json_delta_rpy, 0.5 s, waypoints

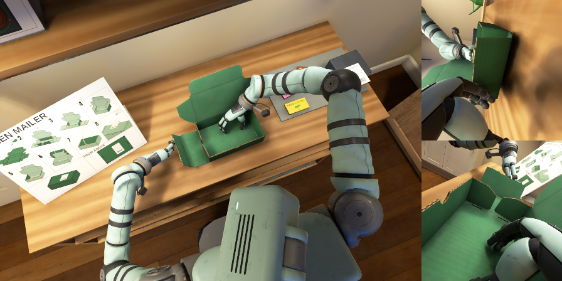R 478 -105 837, -33 8 -94, 16 99 3, 53, tips 13 7 104, 17 72 106, 4 72 105. L 485 170 862, 60 -13 -79, -6 98 -21, 61, tips 13 -3 105, 18 -76 106, 3 -76 106. Base. Camera 132 82 1826, 32 -9 -94, -34 -94 -3

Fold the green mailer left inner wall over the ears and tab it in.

{"right": {"position": {"x": -3.7, "y": -0.2, "z": -13.6}, "rotation": {"roll": -1.9, "pitch": 1.3, "yaw": 0.4}, "grip": 0.74, "thumb": {"thumb_x": -0.1, "thumb_y": -0.8, "thumb_z": 0.3}, "index": {"index_x": 0.5, "index_y": 0.5, "index_z": 0.1}, "middle": {"middle_x": -2.4, "middle_y": 13.9, "middle_z": 3.1}}, "left": {"position": {"x": 2.0, "y": -61.5, "z": 11.0}, "rotation": {"roll": -13.1, "pitch": -0.7, "yaw": 0.1}, "thumb": {"thumb_x": 0.1, "thumb_y": 0.2, "thumb_z": 0.0}, "index": {"index_x": 0.0, "index_y": -0.2, "index_z": 0.0}, "middle": {"middle_x": 0.0, "middle_y": -0.2, "middle_z": 0.0}}, "base": {"forward": -0.1, "left": 0.1, "turn_left": 0.0}}
